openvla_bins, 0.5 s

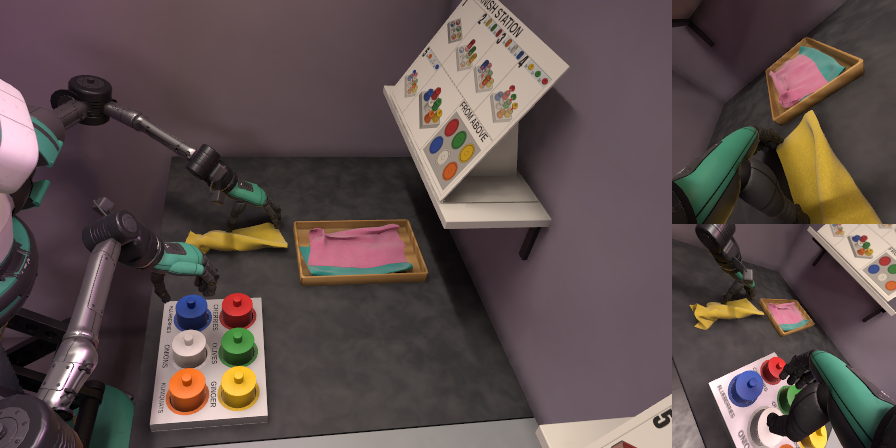R -279 119 1007, -10 77 64, 80 -32 51, 50, tips 15 15 124, 21 79 126, 4 79 125, -13 80 122, -28 82 109. L -206 6 1372, -7 76 65, -96 12 -25, 96, tips 15 12 123, 21 -106 124, 4 -106 125, -13 -107 122, -28 -104 103. Base. Camera 1694, 10 -77 -64

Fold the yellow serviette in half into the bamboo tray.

128 128 128 128 128 128 132 128 128 128 128 128 128 128 128 128 128 128 128 128 128 128 127 132 135 128 128 128 255 128 128 128 128 128 128 128 128 128 128 128 128 128 128 128 128 128 128
